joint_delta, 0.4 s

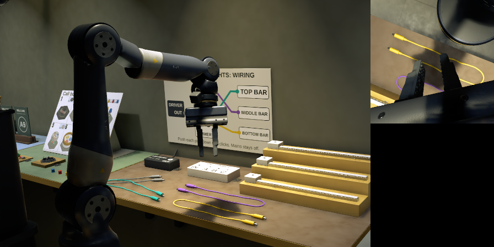R joints 11 15 86 -14 92 -48, 384 -122 178, -26 -20 -94, -61 79 0, 25. Torso joints 388. Base. Camera -545 -829 497, 75 63 -20, 63 -77 -7

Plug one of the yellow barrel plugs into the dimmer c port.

R472517551407445415500 B500500500
